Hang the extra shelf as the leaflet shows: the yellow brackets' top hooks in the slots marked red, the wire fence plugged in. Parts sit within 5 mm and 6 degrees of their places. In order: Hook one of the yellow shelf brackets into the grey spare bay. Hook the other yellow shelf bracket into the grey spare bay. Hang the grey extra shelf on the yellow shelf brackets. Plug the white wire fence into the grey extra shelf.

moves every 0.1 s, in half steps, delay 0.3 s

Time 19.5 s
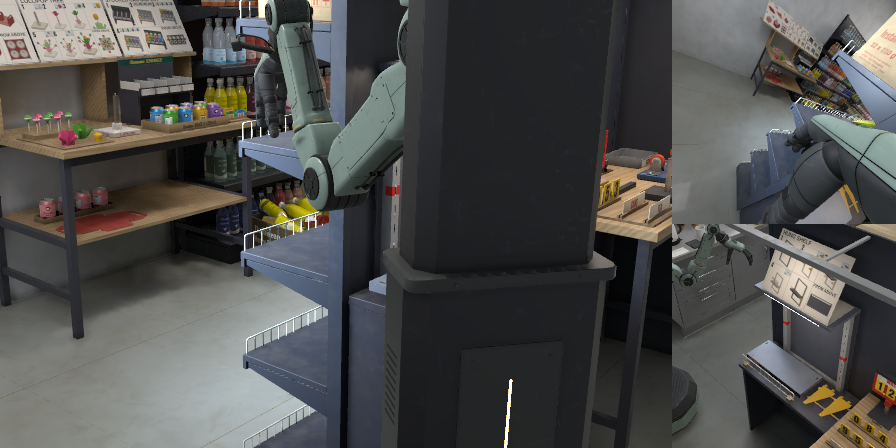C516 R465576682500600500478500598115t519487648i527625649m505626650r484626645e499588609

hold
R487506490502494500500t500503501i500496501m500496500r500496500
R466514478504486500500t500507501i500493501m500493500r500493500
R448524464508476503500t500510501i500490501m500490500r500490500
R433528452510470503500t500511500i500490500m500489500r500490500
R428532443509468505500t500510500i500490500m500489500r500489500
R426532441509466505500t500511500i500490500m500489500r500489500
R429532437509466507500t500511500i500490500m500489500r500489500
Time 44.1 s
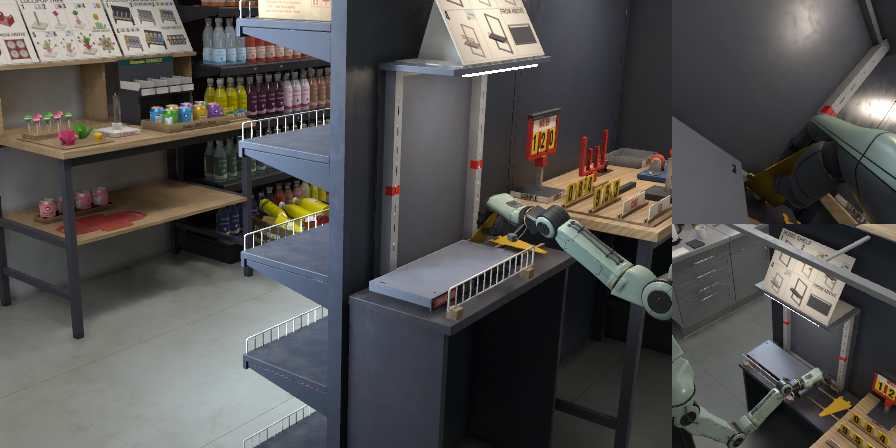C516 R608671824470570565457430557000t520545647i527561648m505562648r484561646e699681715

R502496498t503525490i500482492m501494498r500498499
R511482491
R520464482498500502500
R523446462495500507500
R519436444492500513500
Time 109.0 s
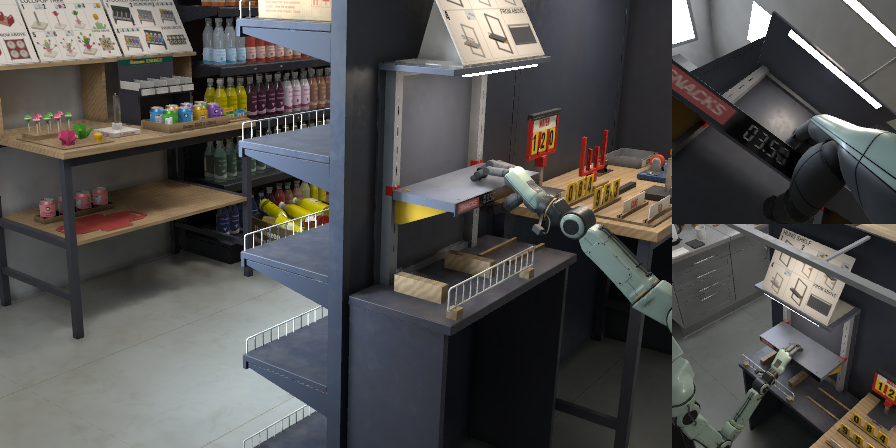C516 R596635780427534559474406521062t520514649i527596650m505595650r484596645e708688699

R536498470t500506500i500493500m500493500r500493500
R558496452t500508500i500490500m500490500r500490500
R576496438t500511500i500489500m500489500r500489500
R570506432495498493500t500511500i500489500m500493500r500489500
R546524431486496484500t500503500i500499500m500499500r500495500
R522540434478496479500t500506498i500495499m500495499r500497500
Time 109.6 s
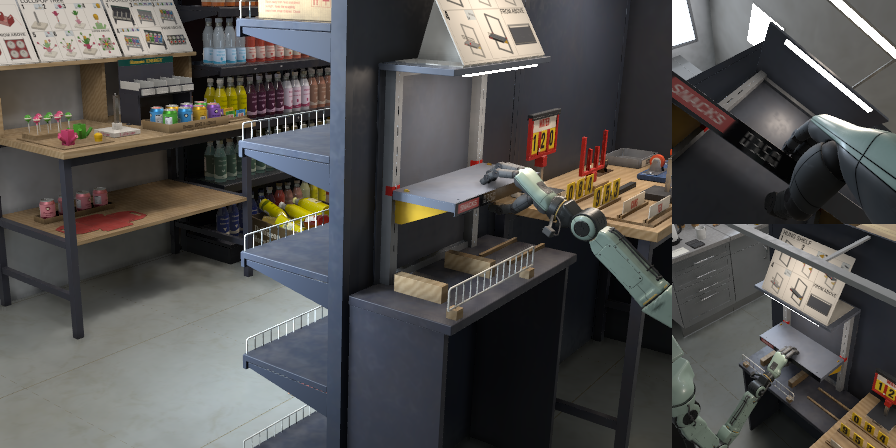C516 R603634774427534559474406521050t520520649i527589650m505589650r484590645e714690694

R507544440475496475500t500508498i500495499m500495499r500498500
R496546447473494473500t500501500i500498500m500498500r500499500
R487546452473494473500t500501501i500499500m500498500r500499500
R481546457473496473500t500504499i500497499m500498499
R474548465473496471500t501516496i499490498m500494499
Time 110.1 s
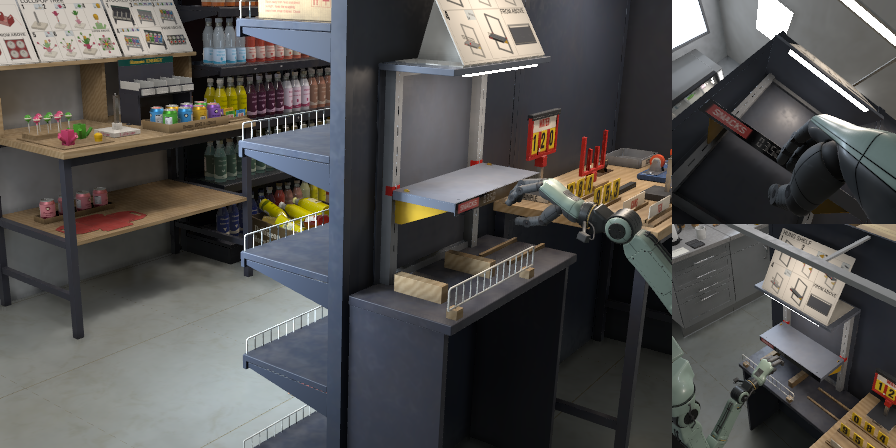C516 R615642756431551551461414533029t520532648i527579650m505581650r484580645e726693685

R467546470473496471500t499500500i500501500m500501500
R461546473475498471500t500503500i500500501m500500501
R462542477479498473500t499492503i500506502m500502501
R468534484482498480500t500496501
R481520492489498487500
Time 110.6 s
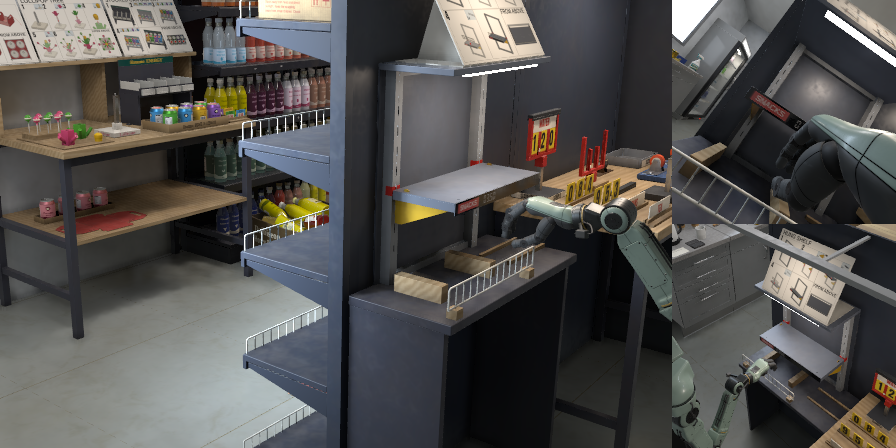C516 R609658743449580531438441552018t520539647i527575649m505578649r484579645e713691689

R492506497495500493500t500498500i500501500
hold
hold
R500500500
hold
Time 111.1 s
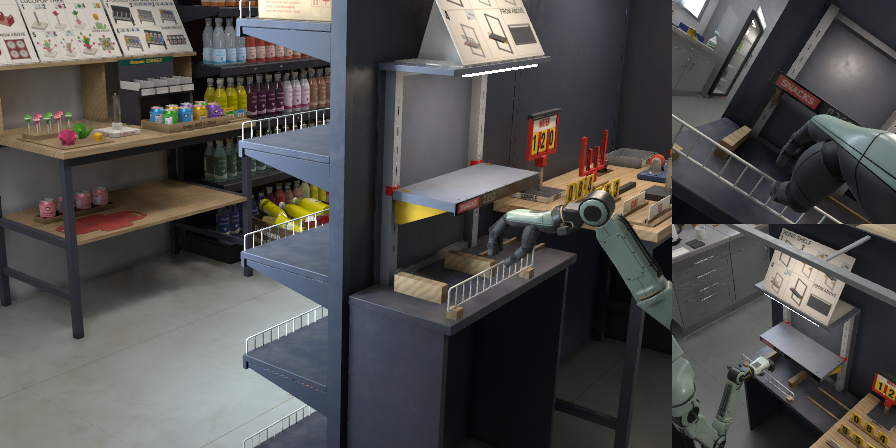C516 R603664740460589521430456557025t519534649i527578650m505579650r484579645e705689692

hold
R494514503t500503500i500495500m500497500r500497500
R489526507t500505500i500494500m500495500r500496500
R487528507i500494500m500495500r500495500
R489524505t500504500i500493500m500495500r500495500
R496516502t500504500i500494500m500495500r500495500
Rt500504500i500493499m500495500r500495500
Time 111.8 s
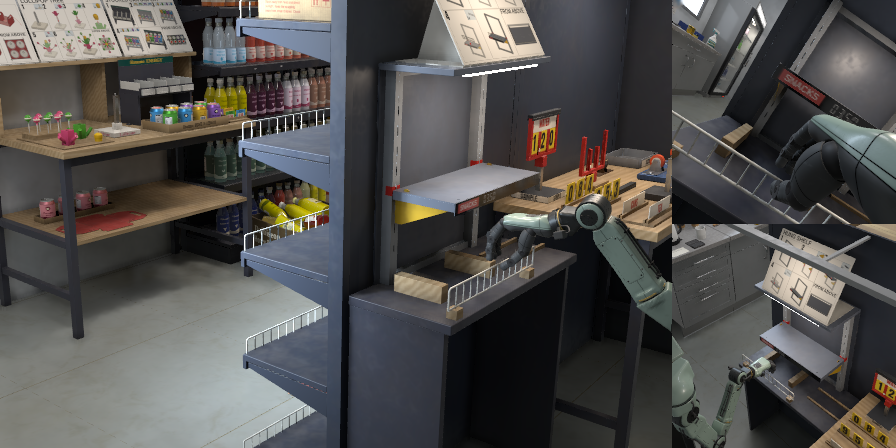C516 R601668740461590521430456557018t519537649i527574650m505575650r484576645e706689692

R500500500t500504500i500493499m500495500r500495500
Rt500504500i500494500m500495500r500495500
Rt500499500i501500500m500495500r500495500
Rt500499500m500495500r500495500
Rt500505498i500496498m500500499r500493500
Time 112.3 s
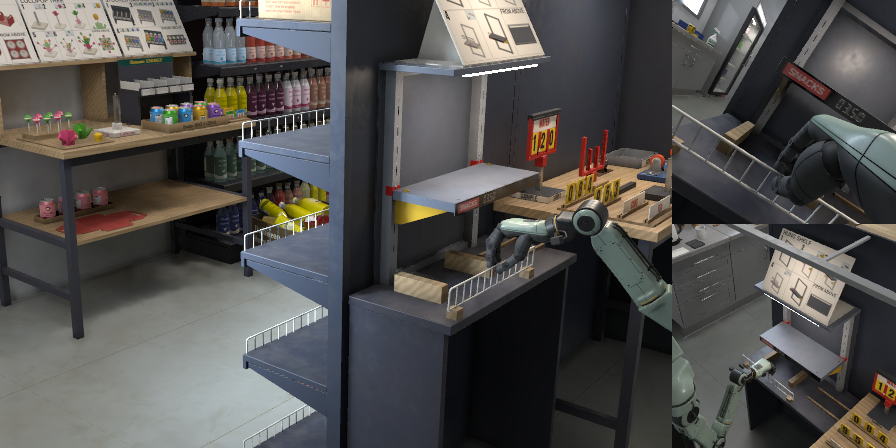C516 R600671741460589521431456557004t519542649i527565651m505567650r484568645e707689691

Rt501511497i499493498m500500499
Rt501515495i499491497m500499498r500498499
Rr501496498
Rt501514496
R500498500502500500500t501513497r501497499
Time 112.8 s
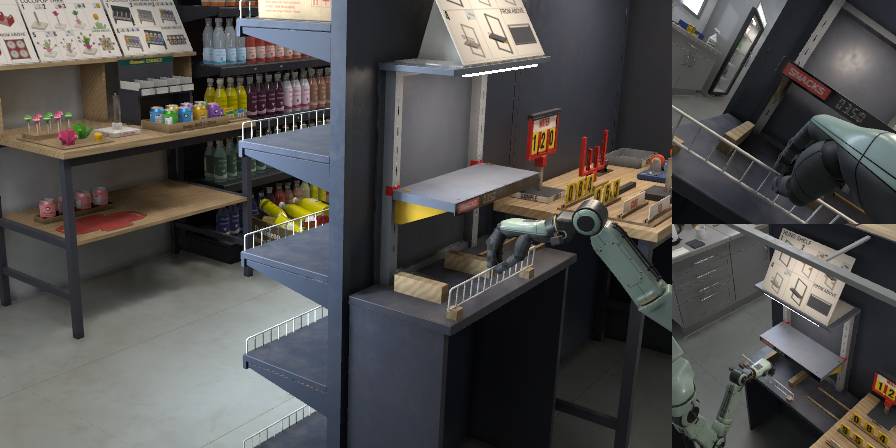C516 R600671741460589521430456557002t519543648i527563650m505564649r483563646e707689691

hold
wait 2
R500490500e500492500
R500476500e500478500
R500462500e500464500
R502452500e496458502
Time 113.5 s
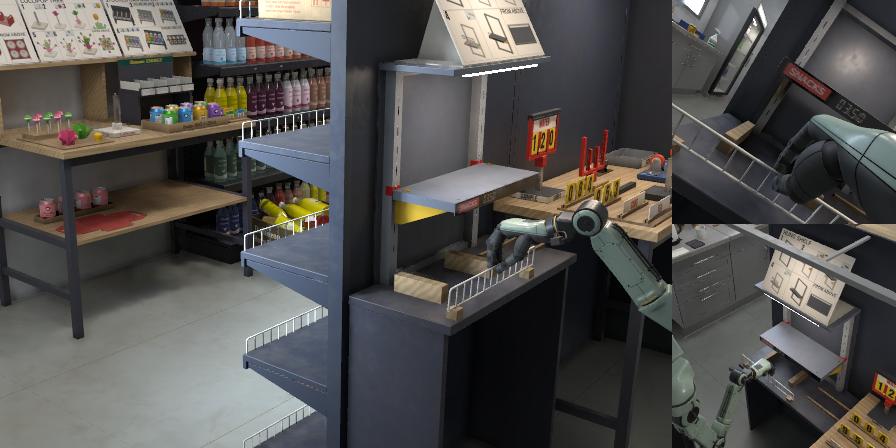C516 R600671741461589521430456556001t519543649i527563650m505564649r484563646e707689691

R502446500e494458503
R500450500e494458503
R500458500e500460500
R500458500e500460500
R502460500e502460500
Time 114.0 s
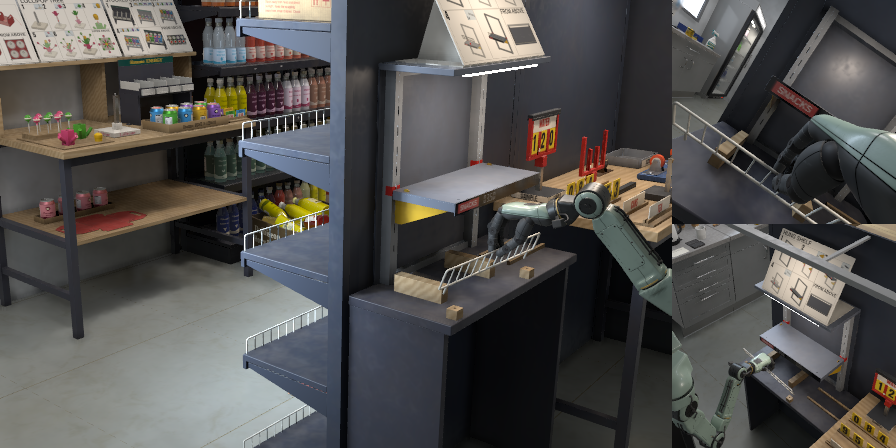C516 R600658741460589521430456557001t519544649i527563650m505564649r484562646e706678691

R502460498e502460500
R500460498e502460500
R500462500e502460498
R500472500e508462497
R500486500e508478497
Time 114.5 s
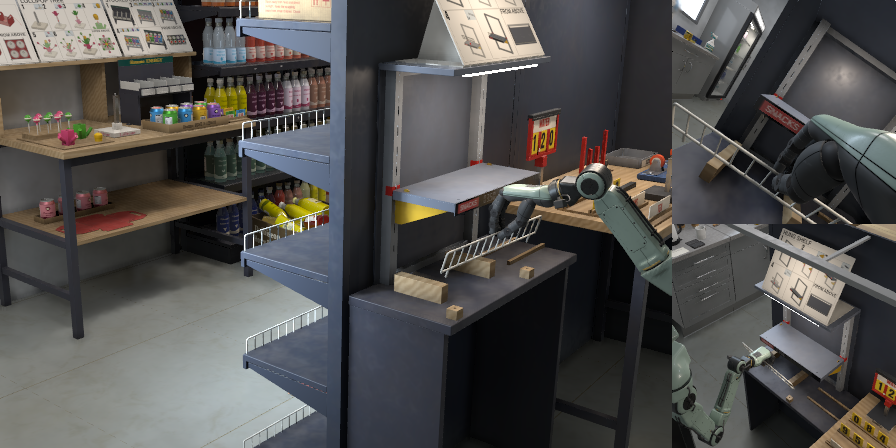C516 R600647741460589521430456557001t519544649i527563650m505564649r484562646e706667691

hold
hold
Rm500500501r500498499
hold
R502496500
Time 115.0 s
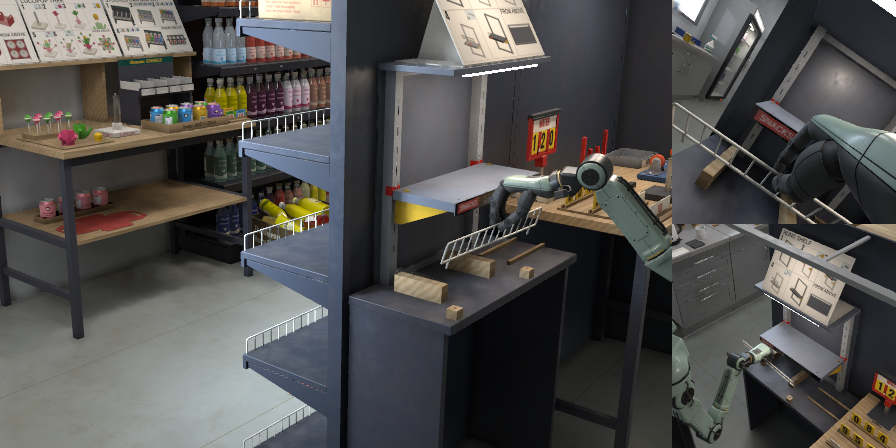C516 R600643741460589521430456557001t519544649i527563650m505564649r484562646e707662691

R509478507498500500500t501513496m500499499
R518452518496498498500
R525430529496498496500
R530416536496498496500
R534410538495498495500
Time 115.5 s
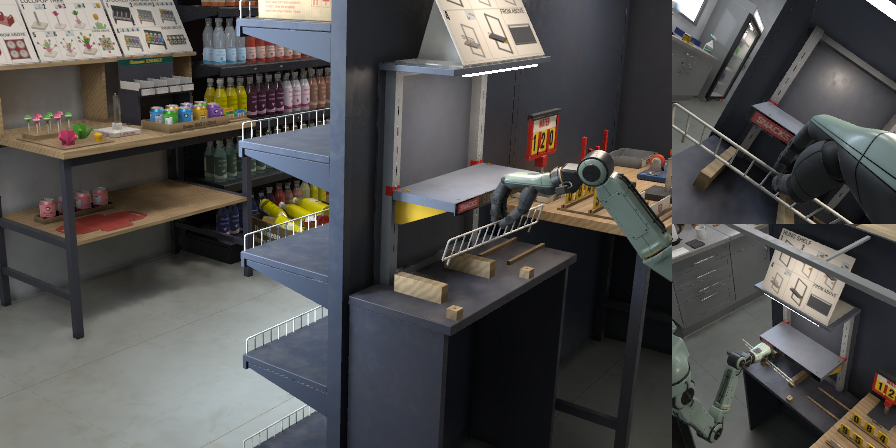C516 R602639743461590520430457557001t519544649i527563650m505564649r484562645e705661693

R534408538495498493500
R534408538495498493500
R532410540495498493500
R518424548493498491500
R499440560491498489500
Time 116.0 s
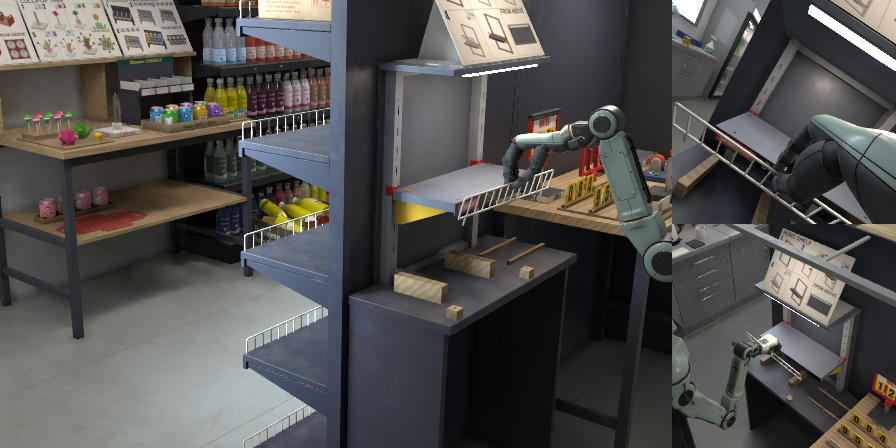C516 R610617752464592516427462557001t519544649i527563650m505564649r484562645e692654705

R480464564489498487500
R470486563489496489500
R467502555489496491500
R471512545491498491500
R476518529495500493500
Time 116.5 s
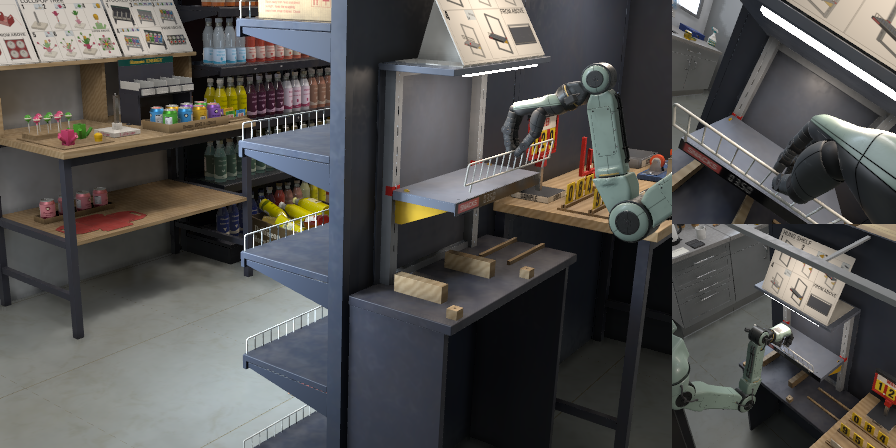C516 R611602766473596507423474558001t519544649i527563650m505564649r484562645e678637726

R484518514498500498500
R493512505500500500500
R498504500
hold
hold
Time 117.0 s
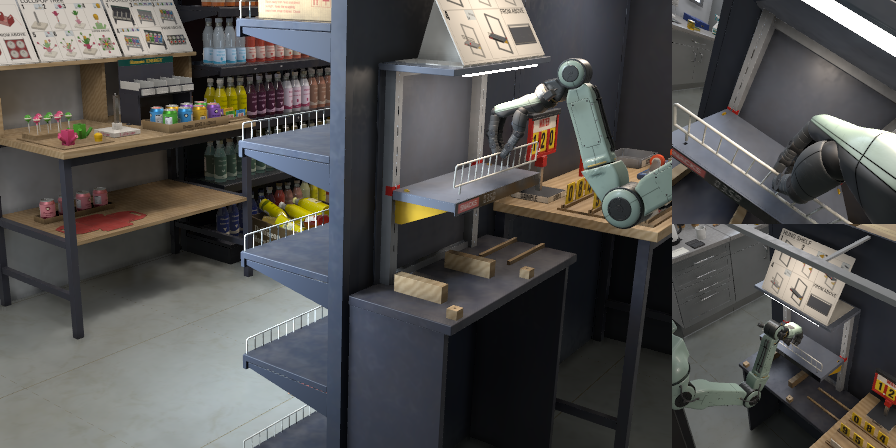C516 R605607775480598500420483558001t519544649i527563650m505564649r484562645e675630733

hold
hold
hold
R500502498
R498506498
R498504498
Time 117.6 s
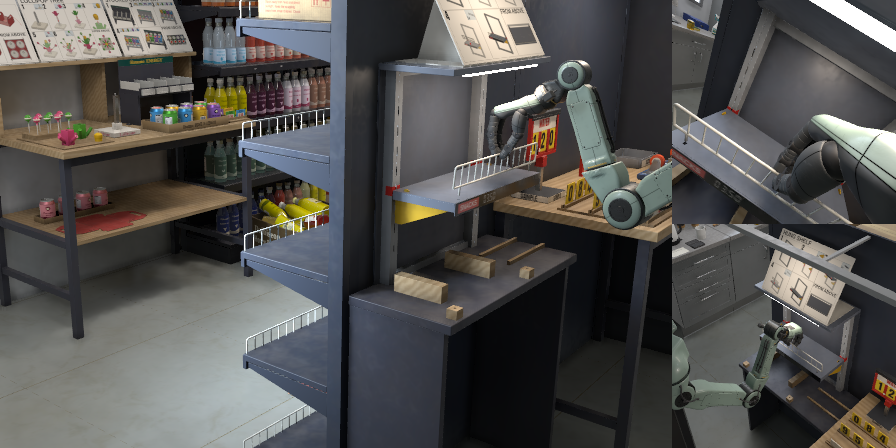C516 R605607775479598501420483558001t519544649i527563650m505564649r484562645e675631732

hold
hold
hold
hold
R500502500m500501500
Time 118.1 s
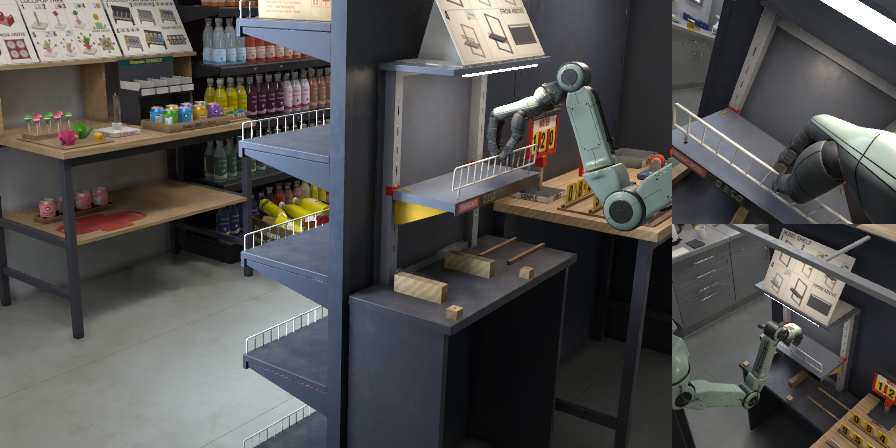C516 R604608775479598501420483558001t519544649i527563650m505564649r484562645e676631732

R500508500e498508502
R500514500e498514504
R500510500m500498499
hold
R502498498
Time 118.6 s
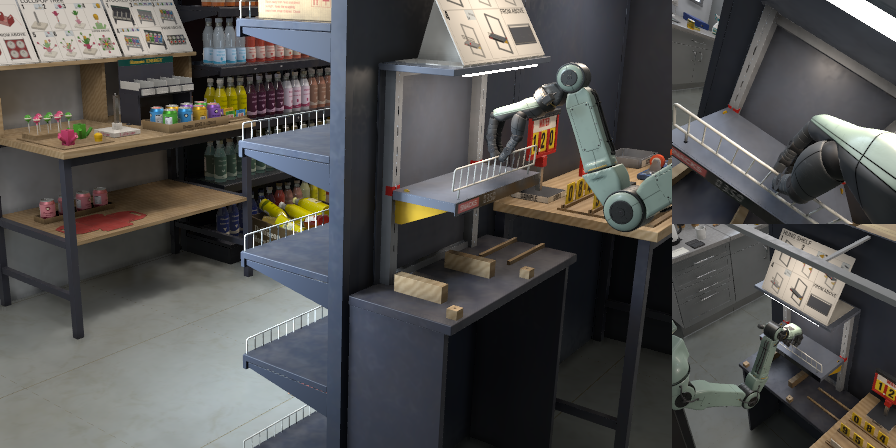C516 R604609775479598501420483558001t519544649i527563650m505565649r484562645e676633732

R502498498
hold
hold
R500502500
R498508502
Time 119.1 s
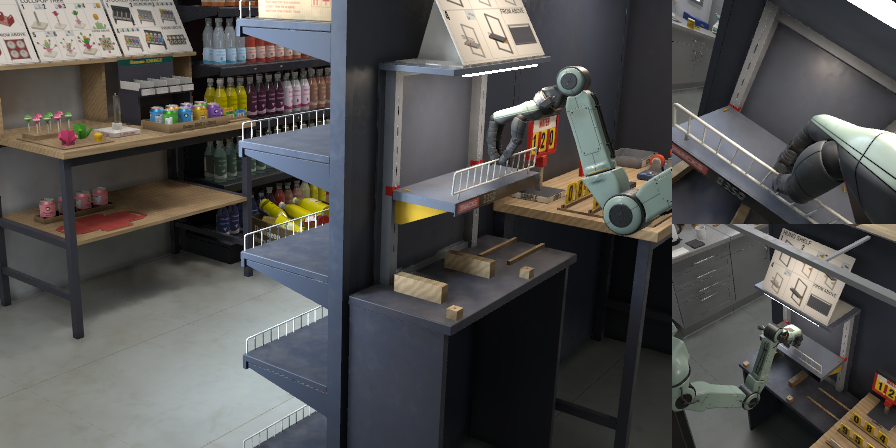C516 R604610775479598501420483558001t519544649i527563650m505564648r484562645e676634732

R498512504
R496512504
R498510502
R498508500
R500504500
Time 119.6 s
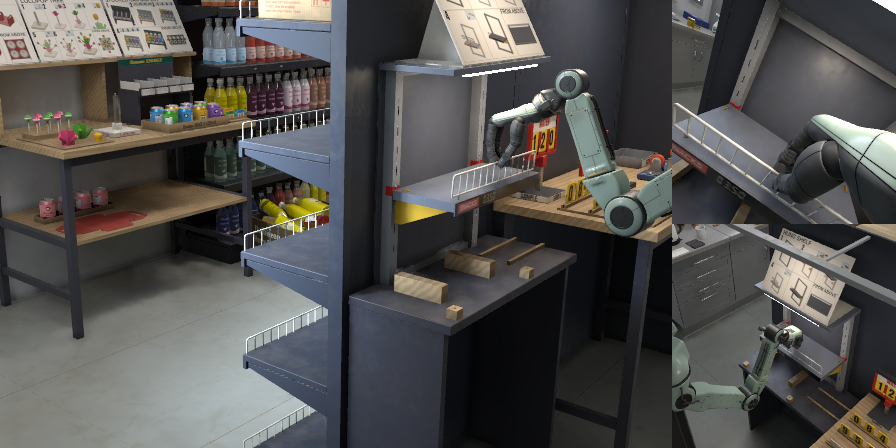C516 R604612775479598501420483558001t519544649i527563650m505564648r484562645e676635731

R500502500
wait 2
Rt500507498i500496499m500499500r500499500
R500498500t500499500i500499500m500500501r500499500
Ri500501500m500501500r500501500
R500496500
Rt500500499i500501500m500502500r500502500
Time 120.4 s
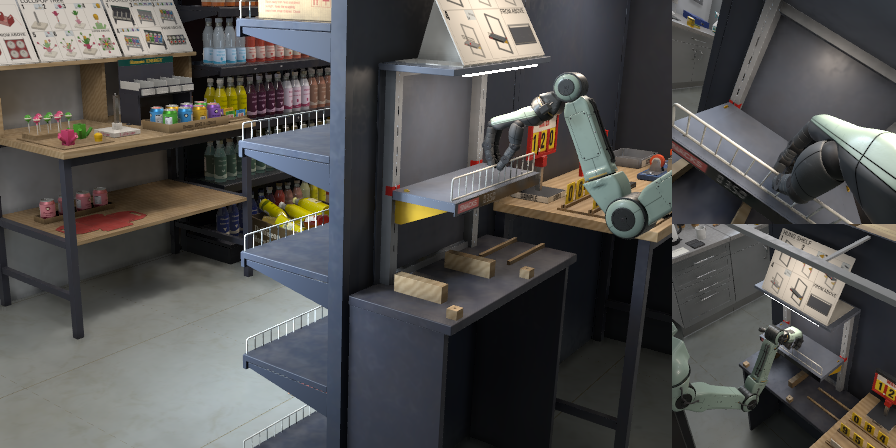C516 R603614775479598501420483558001t519544649i527564650m505564649r484562646e677636730

R502494500t500499500i500501500m500502500r500502500
R504482498502500502500t500495500i500506500m500505500r500505500
R507470495505500507500t500492500i500511500m500509501r500512500
R516466488511500511500t500491500i500513500m500512501r500510499
R525466479514500516500t500490500i500513500m500513501r500514500
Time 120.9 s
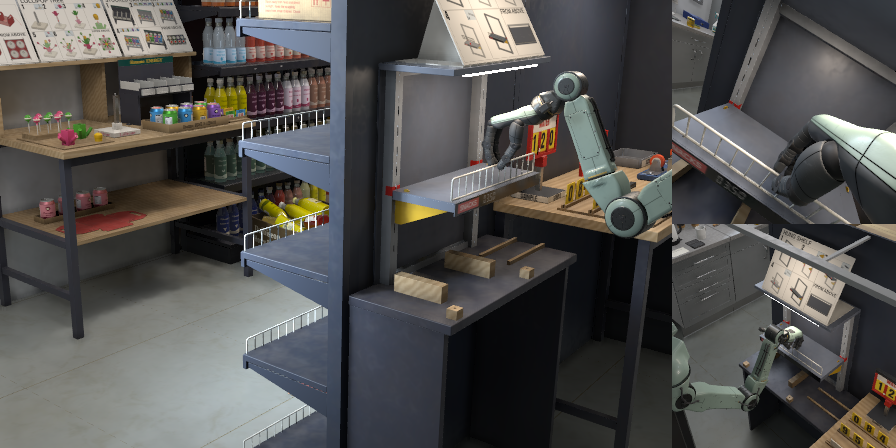C516 R603613776479598501420483558005t519541649i527565650m505565649r484564646e677635731

R531472473516500520500t500491500i500511500m500512500r500513500
R536478470516498522500t500495500
R538482470516498520500
R537482472516500520500r500502500
R529484475514500516500
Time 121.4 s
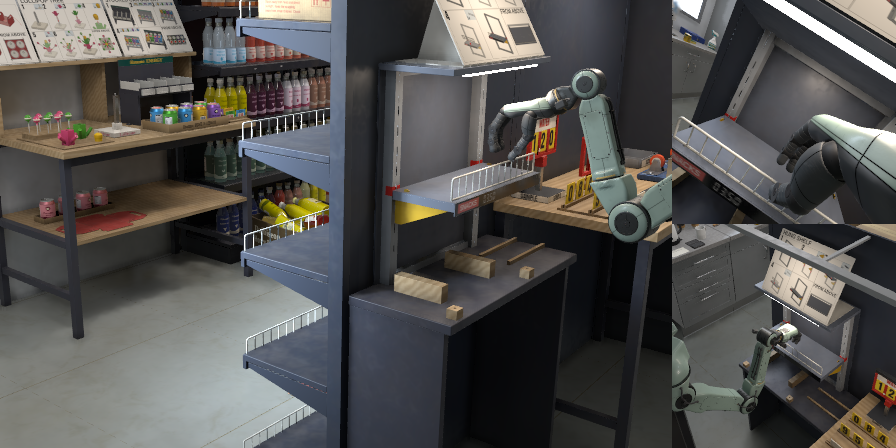C516 R608605772467594511424467555034t519529649i527582650m505582650r484581645e680639728

R520490482509500511500
R511496491503500506500
hold
hold
hold
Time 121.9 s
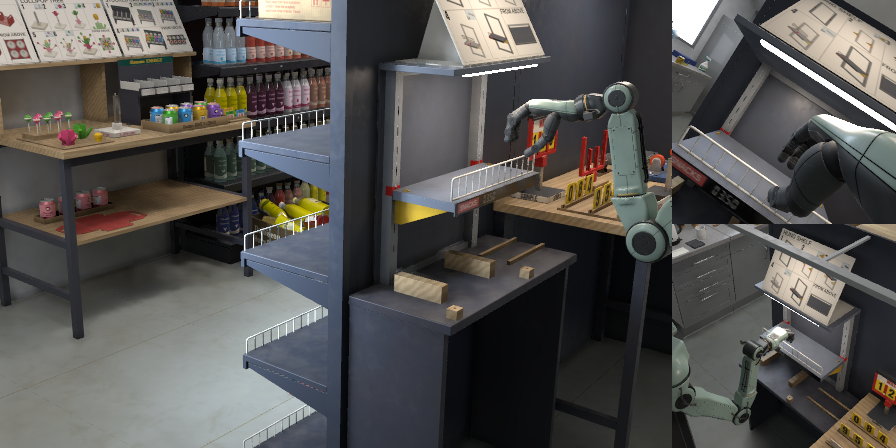C516 R616600765452585523431447549040t519527649i527586650m505586650r484586645e688648722

hold
hold
hold
hold
hold
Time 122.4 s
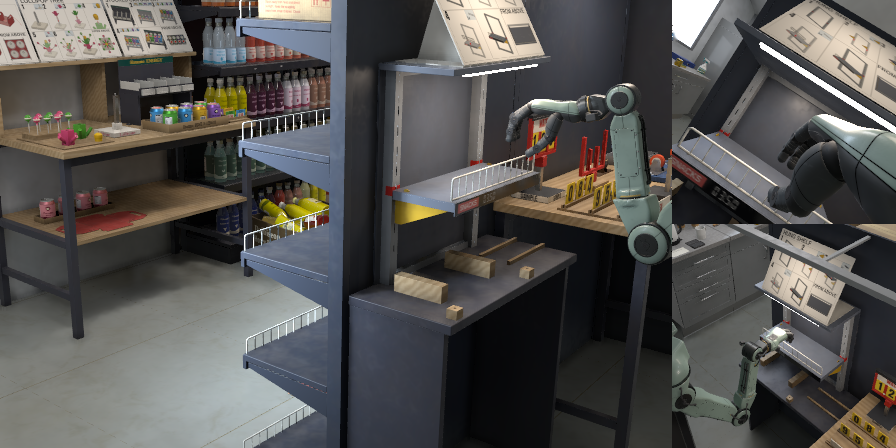C516 R616600765451584523431447549040t519527649i527586650m505586650r484586645e689649721

hold
hold
hold
hold
hold
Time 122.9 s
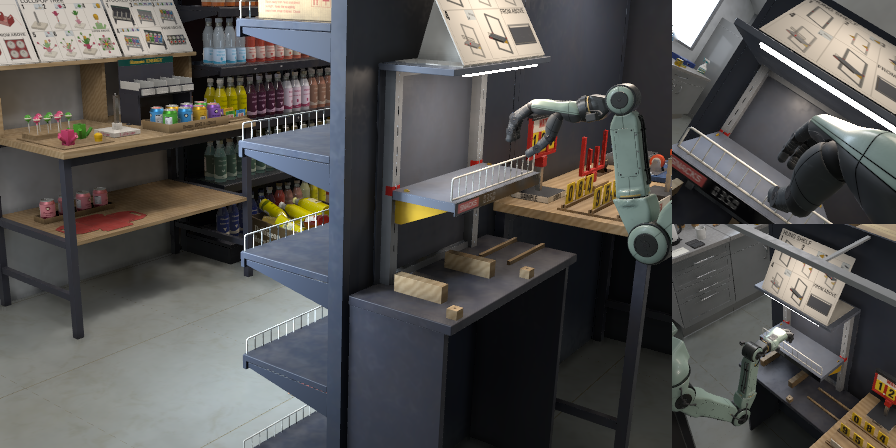C516 R616600765451584523431447549040t519527649i527586650m505586650r484586645e689649721

done
